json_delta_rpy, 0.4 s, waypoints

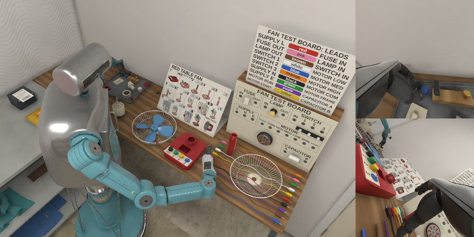R 594 -94 92, 40 59 -70, 2 76 65, 96, tips 15 -12 123, 21 106 124, 4 106 125. L 185 772 54, 37 -3 -93, -8 -100 0, 18, tips 15 -24 124, 16 -70 126, 7 -44 74. Base. Camera 265 -932 1281, 13 69 -71, 99 -16 2

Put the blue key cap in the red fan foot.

{"right": {"position": {"x": -0.1, "y": 0.2, "z": 0.1}, "thumb": {"thumb_x": -0.1, "thumb_y": 0.1, "thumb_z": 0.0}, "index": {"index_x": 0.0, "index_y": -0.1, "index_z": 0.0}}, "left": {"position": {"x": 15.2, "y": -0.9, "z": -34.0}, "thumb": {"thumb_x": 0.4, "thumb_y": 0.2, "thumb_z": -0.1}, "index": {"index_x": -0.1, "index_y": 0.0, "index_z": 0.0}, "middle": {"middle_x": 0.0, "middle_y": -0.1, "middle_z": 0.2}}}
